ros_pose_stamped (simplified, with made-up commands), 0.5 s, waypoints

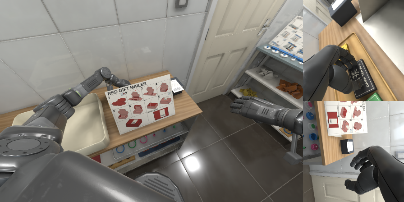R 460 -209 1037, 61 1 -79, 11 99 9, 35, tips 15 22 125, 21 72 125, 4 72 125, -12 72 122, -28 74 109. L 526 404 833, 0 0 -100, -68 73 0, 37, tips 15 -20 125, 22 -72 125, 4 -72 125, -12 -72 122, -28 -74 110. Base. Head 22 50. Camera 65 29 1449, 59 24 -77, 38 -93 0
right_pose: {position: {x: 0.4599, y: -0.2088, z: 1.0366}, orientation: {x: 0.068, y: 0.945, z: 0.027, w: 0.319}}
right_gripper: {position: 0.0346}
right_thumb: {thumb_x: 0.0150, thumb_y: 0.0221, thumb_z: 0.1245}
right_index: {index_x: 0.0207, index_y: 0.0715, index_z: 0.1251}
right_middle: {middle_x: 0.0043, middle_y: 0.0717, middle_z: 0.1254}
right_ring: {ring_x: -0.0124, ring_y: 0.0719, ring_z: 0.1218}
right_little: {little_x: -0.0276, little_y: 0.0740, little_z: 0.1094}
left_pose: {position: {x: 0.5262, y: 0.4036, z: 0.8327}, orientation: {x: -0.366, y: 0.931, z: 0.001, w: 0.001}}
left_gripper: {position: 0.0372}
left_thumb: {thumb_x: 0.0151, thumb_y: -0.0201, thumb_z: 0.1246}
left_index: {index_x: 0.0216, index_y: -0.0722, index_z: 0.1248}
left_middle: {middle_x: 0.0039, middle_y: -0.0723, middle_z: 0.1254}
left_ring: {ring_x: -0.0123, ring_y: -0.0724, ring_z: 0.1216}
left_little: {little_x: -0.0280, little_y: -0.0742, little_z: 0.1097}
base: {forward: 0.0000, left: 0.0000, turn_left: 0.000}
head: {pan: 0.385, tilt: 0.874}

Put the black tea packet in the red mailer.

right_pose: {position: {x: 0.4599, y: -0.2086, z: 1.0366}, orientation: {x: 0.068, y: 0.945, z: 0.027, w: 0.319}}
right_gripper: {position: 0.0340}
right_thumb: {thumb_x: 0.0151, thumb_y: 0.0220, thumb_z: 0.1245}
right_index: {index_x: 0.0207, index_y: 0.0708, index_z: 0.1256}
right_ring: {ring_x: -0.0124, ring_y: 0.0725, ring_z: 0.1219}
right_little: {little_x: -0.0275, little_y: 0.0739, little_z: 0.1094}
left_pose: {position: {x: 0.5301, y: 0.4008, z: 0.8317}, orientation: {x: -0.366, y: 0.931, z: 0.000, w: 0.001}}
left_gripper: {position: 0.0357}
left_thumb: {thumb_x: 0.0155, thumb_y: -0.0214, thumb_z: 0.1245}
left_index: {index_x: 0.0206, index_y: -0.0721, index_z: 0.1258}
left_middle: {middle_x: 0.0039, middle_y: -0.0725, middle_z: 0.1255}
left_ring: {ring_x: -0.0123, ring_y: -0.0726, ring_z: 0.1217}
left_little: {little_x: -0.0280, little_y: -0.0744, little_z: 0.1097}
head: {pan: 0.387, tilt: 0.874}
